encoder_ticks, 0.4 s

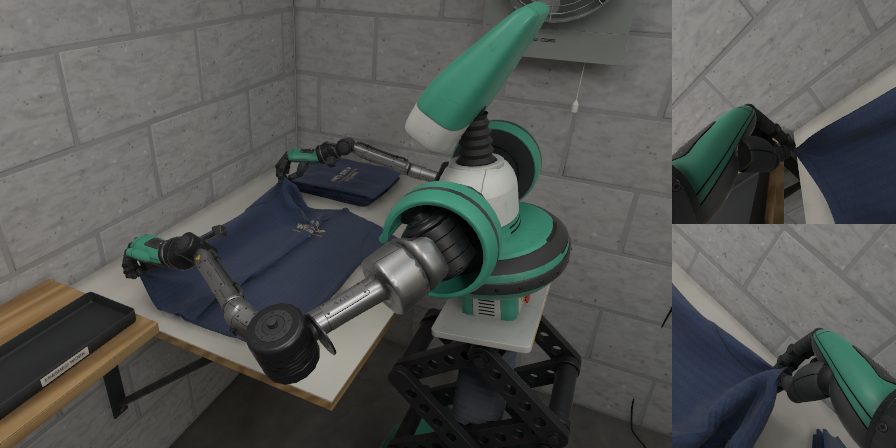R joints 45 45 -23 83 65 -39 -14, 696 -298 911, 47 17 -87, 81 30 50, 0, tips 14 45 122, 23 56 126, 5 57 126, -12 49 122, -28 51 110. L joints 62 55 -56 93 23 -38 52, 700 278 910, 50 -2 -86, -86 3 -50, 0, tips 13 -50 122, 23 -56 127, 3 -46 123, -13 -47 122, -28 -49 110. Torso joints 209. Base. Camera -141 969 1563, 41 -78 -47, -89 -47 1
2564,2560,1788,2998,2783,1609,1887,0,14,45,122,23,56,126,5,57,126,-12,49,122,-28,51,110,2752,2673,1411,3104,2308,1616,2640,0,13,-50,122,23,-56,127,3,-46,123,-13,-47,122,-28,-49,110,209,0,0,2048

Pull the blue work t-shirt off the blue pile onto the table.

2601,2518,1767,2912,2804,1622,1824,0,20,77,103,19,33,114,4,46,120,-12,50,122,-28,51,110,2762,2625,1400,3029,2304,1637,2621,0,20,-83,100,19,-27,113,5,-39,119,-13,-47,122,-28,-49,110,209,0,0,2048
